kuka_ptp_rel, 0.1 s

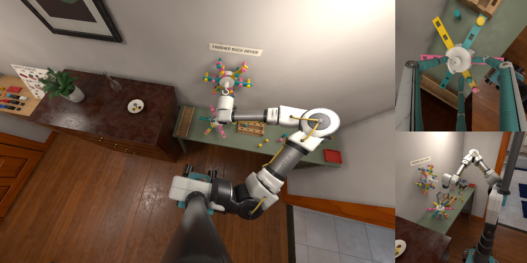R joints 128 28 -126 127 94 -59 -90, 516 -55 983, 19 0 -98, -98 -1 -19, 62, tips 0 -40 200, 32 18 199, -31 18 199. Torso joints 354. Base. Camera 63 7 1853, 35 8 -93, 21 -98 0

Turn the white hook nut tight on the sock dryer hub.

PTP_REL {A1 0.47, A2 0.19, A3 -0.06, A4 1.21, A5 -0.25, A6 0.04, A7 0.96}
GRIP(62.1)
